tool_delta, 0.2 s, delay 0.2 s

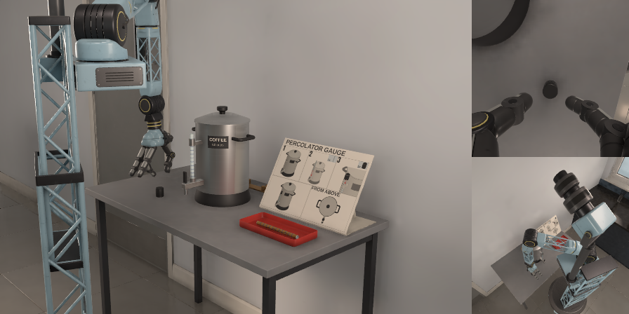R -319 640 2340, 10 99 -5, -71 3 -71, 48, tips 0 -38 176, 30 122 159, 0 33 178, -30 120 161. Base. Camera 1519, 0 24 97, 100 0 0

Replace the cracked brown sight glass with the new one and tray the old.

R489500535495488504497t500503500i500503497m500501500r500505496 B500500500
